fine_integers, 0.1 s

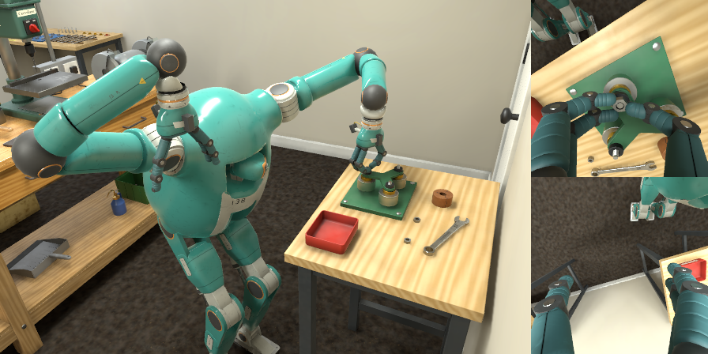R 281 -300 1161, 0 0 -100, 0 100 0, 126, tips 0 -75 146, 12 74 147, -12 74 147. L 380 286 934, -2 0 -100, 28 96 0, 9, tips 0 16 129, 12 -12 131, -12 -8 131. Base. Camera 957 -748 1591, -61 62 -50, 73 68 -5
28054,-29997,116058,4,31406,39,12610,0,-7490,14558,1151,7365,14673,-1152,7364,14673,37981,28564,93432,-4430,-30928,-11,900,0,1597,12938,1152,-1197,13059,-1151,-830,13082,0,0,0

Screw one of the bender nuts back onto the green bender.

28045,-29953,116099,2,31399,36,12610,0,-7487,14559,1151,7360,14675,-1152,7360,14675,37935,28649,93432,-12058,-28892,25,0,0,820,12542,1152,-376,12730,-1152,-128,12580,1,1,1
